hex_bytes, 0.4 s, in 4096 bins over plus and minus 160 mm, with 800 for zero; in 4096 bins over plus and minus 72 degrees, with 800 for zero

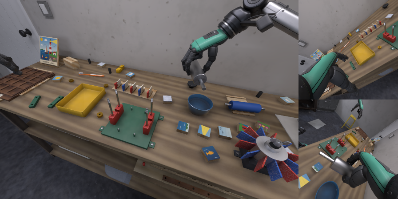R 175 223 403, 0 100 0, -100 0 7, 36, tips 15 22 124, 24 73 126, 7 73 126, -10 42 56, -22 42 51. L -456 210 309, 0 100 -1, -32 -1 -95, 96, tips 15 12 123, 23 -106 124, 6 -106 125, -10 -40 66, -21 -39 60. Base. Head -7 36. Camera 450, 1 67 74, 100 -1 0

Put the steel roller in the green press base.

8DFA8E800802801633C6C800800800800800800800800800800800800800800800800800800800800800000800800800800800800800800800800800800800800800800800800800800
